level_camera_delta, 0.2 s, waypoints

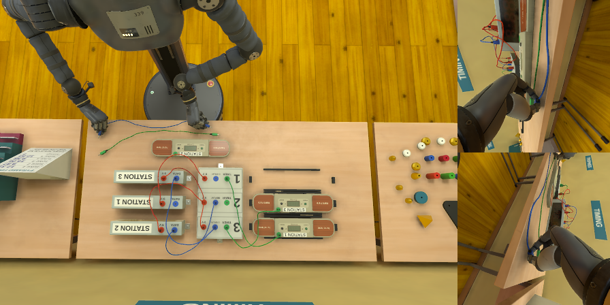R -587 1248 293, -21 70 -68, 95 -1 -30, 0, tips 15 39 124, 16 59 126, 6 44 69, -10 40 61, -21 40 55. L -104 1247 323, 67 71 -23, 32 1 95, 0, tips 14 -37 123, 18 -57 124, 6 -44 63, -10 -41 57, -22 -41 52. Base. Camera 1261, 0 99 15, 100 0 0

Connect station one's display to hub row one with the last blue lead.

R499501501501500500501t504527487i506470485m500500498r500500498l500500498 L500502501501500500500t504476490i502522490m500500500r500500500l500500500 B500500500
